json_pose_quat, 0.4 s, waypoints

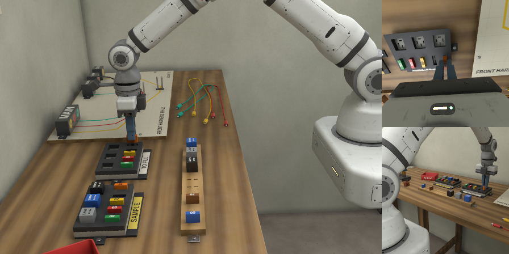R 679 -67 62, 1 0 -100, -3 -100 0, 8. Camera 533 1019 558, -2 -91 -41, -100 3 -4
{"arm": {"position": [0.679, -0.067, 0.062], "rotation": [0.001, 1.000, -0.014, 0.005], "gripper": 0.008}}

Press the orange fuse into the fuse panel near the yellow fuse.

{"arm": {"position": [0.678, -0.066, 0.051], "gripper": 0.000}}
